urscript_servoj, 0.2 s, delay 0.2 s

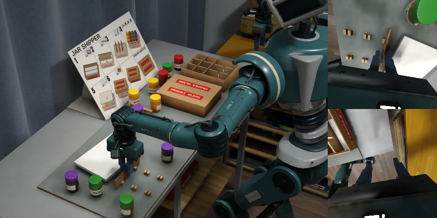R joints 122 66 -123 120 -81 81 35, 383 -290 125, 0 0 -100, 26 -96 0, 60. L joints 92 111 -102 101 87 -81 -82, 248 592 49, 1 0 -100, 96 29 1, 16. Torso joints 358. Base. Camera -685 1322 1120, 59 -57 -58, -70 -72 0
servoj([2.1220, 1.1439, -2.1473, 2.0969, -1.4151, 1.4064, 0.6076]) # right
rq_move(116) # right
servoj([1.6143, 1.9358, -1.7766, 1.7712, 1.5247, -1.4063, -1.4310]) # left
rq_move(218) # left
set_torso([0.358])
set_base([0.000, 0.000, 0.0000])

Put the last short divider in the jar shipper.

servoj([1.6141, 1.9358, -1.7766, 1.7710, 1.5246, -1.4055, -1.4309]) # left
rq_move(255) # left
